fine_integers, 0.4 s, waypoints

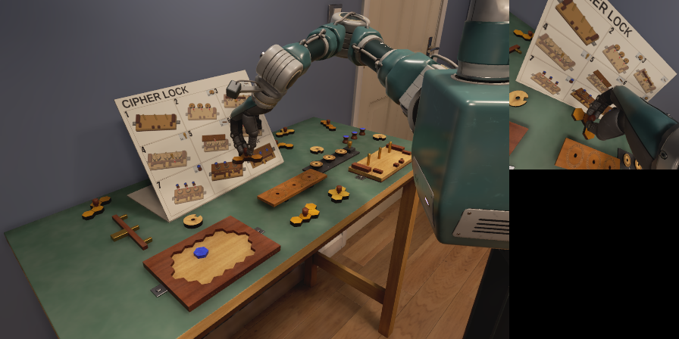R 445 -222 135, -1 1 -100, 77 -64 -2, 8, tips 15 35 124, 24 58 125, 6 59 125, -10 41 64, -21 39 58. Base. Camera 264 540 461, 19 -88 -44, -98 -19 -3
44472,-22230,13539,-28311,-13220,128,823,1529,3491,12413,2400,5772,12518,597,5857,12506,-974,4076,6374,-2092,3902,5772,0,0,0

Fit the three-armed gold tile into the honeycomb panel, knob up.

44440,-22271,13545,-28305,-13220,108,605,1529,3639,12372,2374,5678,12486,595,5813,12450,-982,4086,6370,-2059,3902,5753,1023,5356,1453
